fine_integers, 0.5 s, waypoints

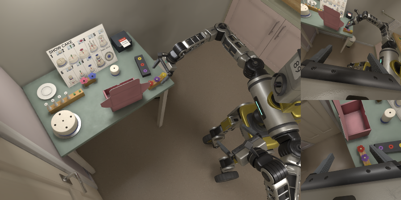R 517 -383 202, 56 14 -82, 24 -97 0, 110. L 347 140 496, 17 -80 -57, -92 -33 19, 110. Base. Camera 731 354 1360, -10 -44 -89, -98 19 2
51685,-38286,20197,-29051,-3602,-9225,11000,34651,13967,49617,19597,-12379,8470,11000,0,0,0

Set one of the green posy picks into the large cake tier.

51744,-38313,20146,-29052,-3604,-9203,11000,34692,13863,49584,19593,-12374,8459,11000,13761,-1323,-1876
